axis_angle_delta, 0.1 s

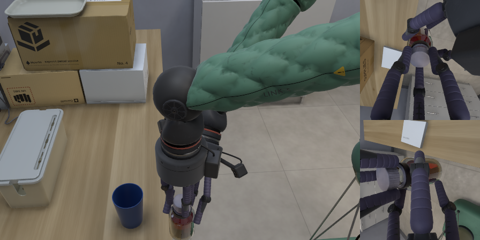R 676 109 175, 32 69 -65, 65 -66 -38, 59. L 682 121 230, -1 0 -100, -74 -67 0, 31. Camera 710 480 733, -5 -76 -65, -100 7 0

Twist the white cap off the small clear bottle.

right position: -0.1 0.0 0.0; rotation: 0.04 -0.58 0.81 0.2; gripper: 5.0
left position: 0.1 0.0 0.3; rotation: 0.01 -0.06 1.00 5.7; gripper: 0.0
